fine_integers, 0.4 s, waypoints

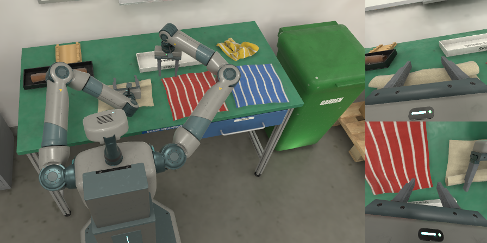R 568 -327 950, 0 0 -100, 26 97 0, 72. L 626 -110 892, 97 -3 -24, -3 -100 1, 99. Base. Camera -653 -50 2195, 58 -18 -80, -23 -97 5
56785,-32710,95023,4037,31123,-36,7154,62606,-11013,89174,24591,-353,19149,9894,0,0,0

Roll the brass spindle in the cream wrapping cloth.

56793,-32710,95017,4037,31123,-35,7154,62246,-10916,89073,24607,-411,19162,9893,-1,3,0
